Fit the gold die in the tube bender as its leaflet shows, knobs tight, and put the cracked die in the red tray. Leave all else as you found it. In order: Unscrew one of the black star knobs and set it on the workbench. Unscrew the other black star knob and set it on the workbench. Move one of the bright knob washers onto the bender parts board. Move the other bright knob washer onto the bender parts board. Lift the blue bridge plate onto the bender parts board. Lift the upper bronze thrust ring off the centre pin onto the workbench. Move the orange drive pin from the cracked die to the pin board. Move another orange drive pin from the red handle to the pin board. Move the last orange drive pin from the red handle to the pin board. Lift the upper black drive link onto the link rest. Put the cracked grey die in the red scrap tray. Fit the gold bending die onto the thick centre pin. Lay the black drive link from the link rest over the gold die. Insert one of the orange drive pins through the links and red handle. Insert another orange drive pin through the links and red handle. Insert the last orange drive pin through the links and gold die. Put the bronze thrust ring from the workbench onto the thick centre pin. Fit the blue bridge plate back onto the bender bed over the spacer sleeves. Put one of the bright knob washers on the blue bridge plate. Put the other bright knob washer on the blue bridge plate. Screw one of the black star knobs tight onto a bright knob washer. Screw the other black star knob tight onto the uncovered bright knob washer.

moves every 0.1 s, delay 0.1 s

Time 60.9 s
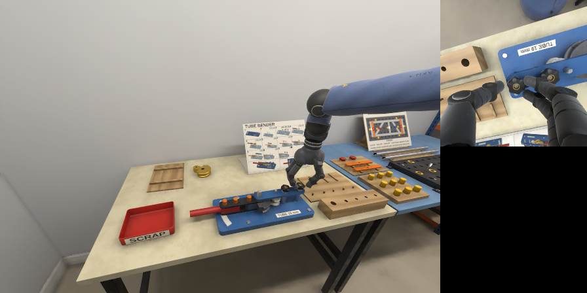C527 R587618394500600500401500511037t500470677i515529678m485529678e643498306

hold
hold
R498500499500498499500t500505500m500495500
R498502499500495499500
R498502499500494500500t500505500
R498501499500494500500t500501500i500498500m500499500
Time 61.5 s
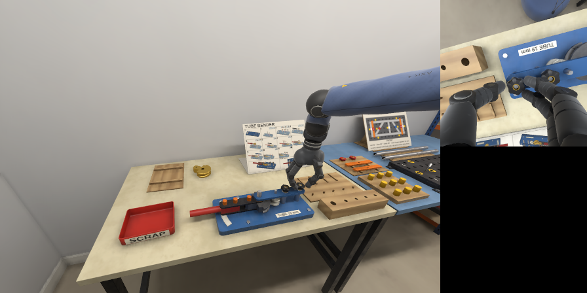C527 R587618394501600500400501508032t500473677i515529678m485527678e643498307

R499500499500486500500t500507497i500492498m500494498e496497502
R499499500500476500500t500516494i500486496m500487496
R498498500500464500500t500519492i500484495m500484495
R498498500500455500500t500520492i500483494m500482494e491490501
R498498500500451499500
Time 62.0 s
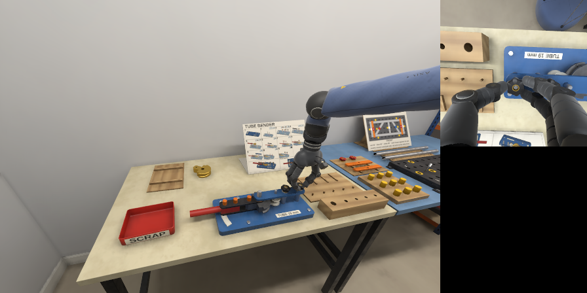C527 R587619395500600500404500473025t500477675i515526677m485525677e641495306

R498498500500449499500t500521491i500483494m500482494e488487500
R498498500500449500500
R498497500500448500500e488487500
R498498500500447500500
R498498499500447500500e486485500
